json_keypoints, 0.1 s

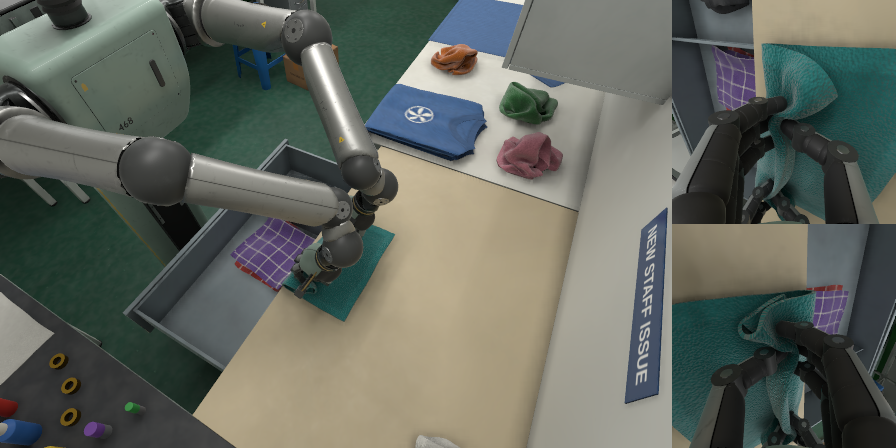R 542 -45 817, -45 3 -89, -89 -1 45, 3, tips 0 -5 142, 23 1 144, 0 15 149, -23 5 146. L 551 102 820, -41 -2 -91, 91 -1 -41, 3, tips 0 5 141, 23 -6 144, 0 -15 148, -23 -9 146. Base. Camera 833 -357 1592, -32 49 -81, 87 49 -4
{"right": {"points": [595.5, -48.5, 923.9, 551.6, -44.5, 811.7, 531.5, -44.7, 821.9], "thumb": [0.0, -4.8, 141.9], "index": [23.0, 1.2, 143.7], "middle": [0.0, 15.4, 148.5], "ring": [-23.0, 5.4, 145.5]}, "left": {"points": [599.7, 105.1, 930.0, 561.3, 102.4, 815.8, 540.6, 102.5, 825.0], "thumb": [0.0, 5.5, 141.4], "index": [23.0, -6.2, 144.4], "middle": [0.0, -15.0, 147.5], "ring": [-23.0, -8.8, 145.5]}, "base": [0.0, 0.0, 0.000]}

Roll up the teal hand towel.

{"right": {"points": [595.7, -49.1, 921.8, 552.0, -46.1, 809.6, 534.1, -46.2, 818.4], "thumb": [0.0, 11.0, 133.1], "index": [23.0, -2.9, 141.6], "middle": [0.0, -4.7, 140.4], "ring": [-23.0, -3.3, 140.8]}, "left": {"points": [600.3, 107.3, 928.1, 561.5, 104.8, 814.1, 543.1, 104.8, 822.1], "thumb": [0.0, -8.9, 133.3], "index": [23.0, 0.6, 141.2], "middle": [0.0, 0.5, 141.1], "ring": [-23.0, 0.7, 141.1]}}
